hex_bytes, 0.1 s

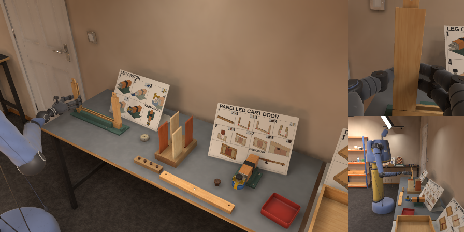R -668 974 1730, 51 0 86, 86 0 -51, 38, tips 0 -31 176, 15 30 177, -15 29 177. Base. Camera 1101, -1 54 84, 100 2 0

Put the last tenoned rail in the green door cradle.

800800800800800800C9680078082680086781A80086781A800800800
